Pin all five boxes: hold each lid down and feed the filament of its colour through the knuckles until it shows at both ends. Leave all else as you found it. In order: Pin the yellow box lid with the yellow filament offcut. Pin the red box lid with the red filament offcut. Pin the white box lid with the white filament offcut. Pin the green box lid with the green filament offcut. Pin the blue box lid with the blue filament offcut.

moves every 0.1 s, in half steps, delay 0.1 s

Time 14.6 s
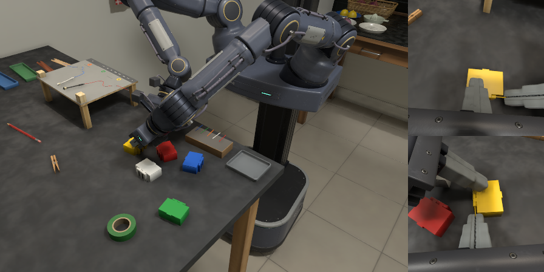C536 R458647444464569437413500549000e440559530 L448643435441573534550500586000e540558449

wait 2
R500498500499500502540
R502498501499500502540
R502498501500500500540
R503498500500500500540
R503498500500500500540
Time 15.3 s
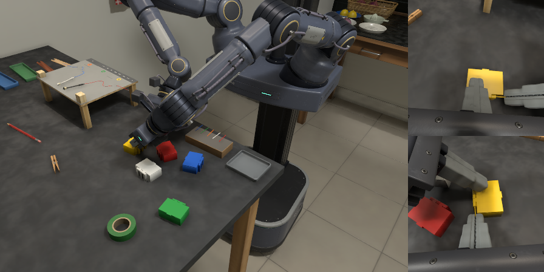C536 R458647444464569437413500549004e440559530 L448643435441573534550500586000e540558449

R503498500500500500538
R502498501
hold
hold
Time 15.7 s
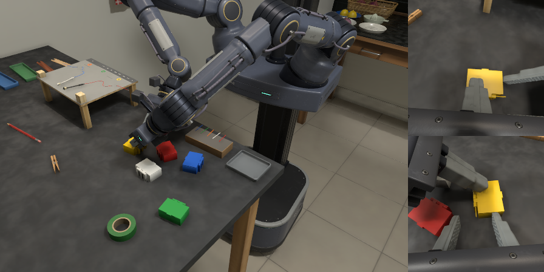C536 R458646444464569437413500549050e441559530 L448643435441573534550500586000e540558449

hold
R491496511495504503500
R473492527484510510500
R467492530476516516500
R482496516472516518500
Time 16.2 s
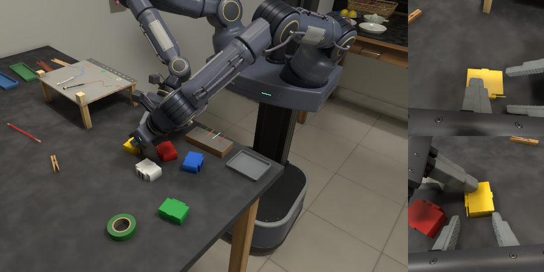C536 R454646447458563434415500553050e439561533 L448643435441573534550500586000e540558449

R496496499477514515500
R498494493
R496492489
R496494489499500502500
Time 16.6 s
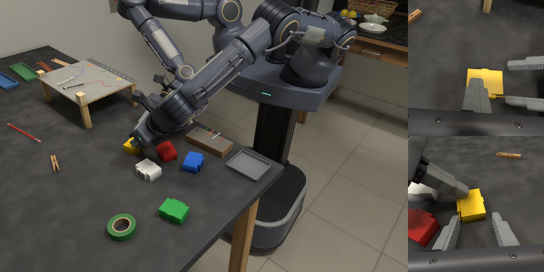C536 R452645447448550431420500560050e437570532 L448643435441573534550500586000e540558449

R496494489
R495492488
R495492488
R493494486
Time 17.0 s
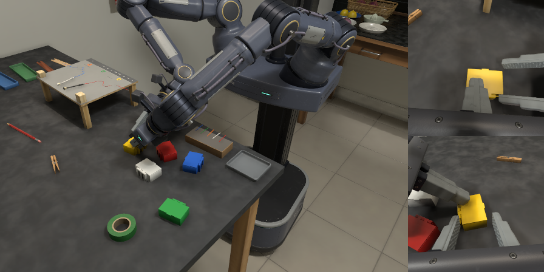C536 R451644445448550430420500560050e437569532 L448643435441573534550500586000e540558449

R495496491
hold
hold
hold
R510488510 L503486503
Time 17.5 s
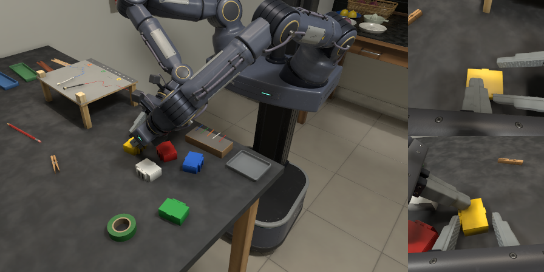C536 R450643443448550430420500560050e438569531 L448643435441573534550500586000e540558449

R513476521 L503472503500498500500
R504468524 L509462502499484502500
R486470520 L518470500499470502500
R470472514 L528478497500462503500
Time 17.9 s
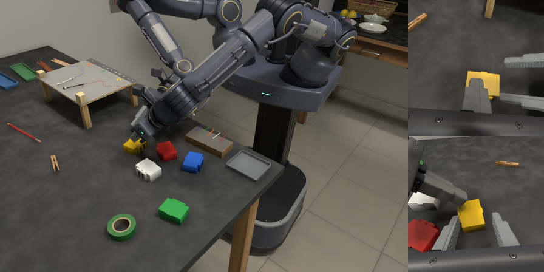C536 R451639447448550430420500560050e438565533 L449638435439573530544500590000e542554449

R461474509 L537486497500460503500
R473482504 L539492496500460503500
R490492502 L538494498500462503540
L538498498502462501540
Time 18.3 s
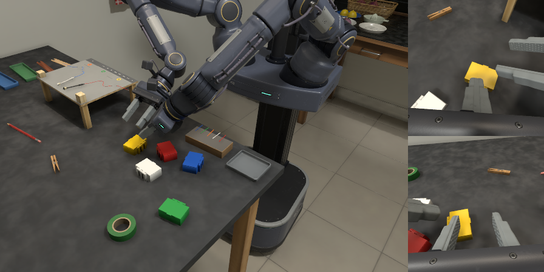C536 R445635448448550430420500560050e437560540 L456636434431572512517501598000e549542450

L540498499502462501540
L541500498500460503540
L539502496499462502540
L539504496499462502540
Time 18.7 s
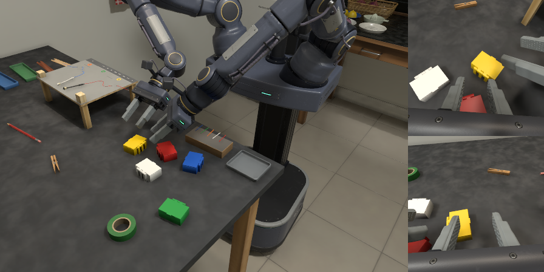C536 R445635448448550430420500560050e437559540 L463636434430571493490500599042e559538445

L537504499499462502529
L537506497500462503500
L533506498500464503500
L523504498500476503500
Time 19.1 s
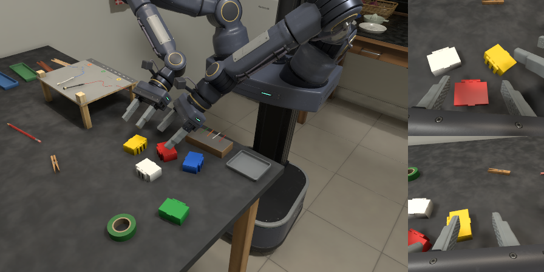C536 R445635448448550430420500560050e437559540 L471637433433570474463500593079e568544436

hold
L503500500500498500500
hold
hold
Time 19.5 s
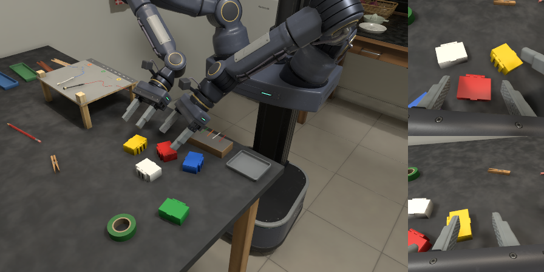C536 R445635448448550430420500560050e437560540 L473637433435569469456500590079e569546435

L502498501
L502500501
L502512501
L502524501
L498530499
L494530495
